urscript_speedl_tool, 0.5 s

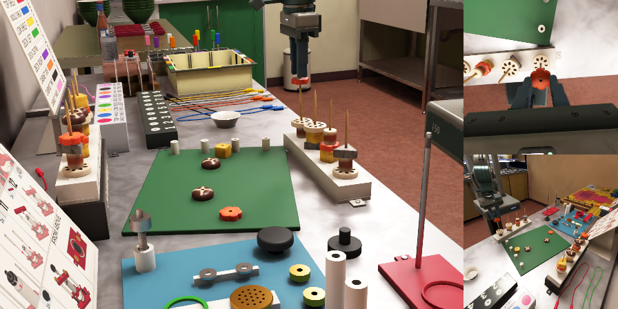R 131 237 1131, 1 100 -1, -21 1 98, 28. Base. Camera 422, -2 35 94, 100 5 0

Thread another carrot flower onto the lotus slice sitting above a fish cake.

speedl(in_tool([0.000, -0.001, 0.016, 0.00, 0.00, 0.00]), a=5)
rq_move(226)
set_base([0.000, 0.000, 0.000])
